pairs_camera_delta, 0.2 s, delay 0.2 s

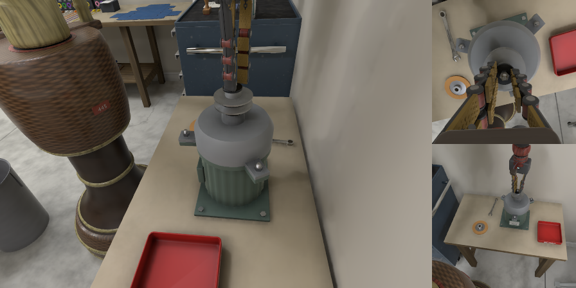R 29 -118 399, 6 75 66, -36 63 -69, 20. Camera 1191, -6 -75 -66

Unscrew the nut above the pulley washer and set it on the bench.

position x=-1 y=+0 z=+0 rotation rx=+3.3 ry=+41.4 rz=+36.0
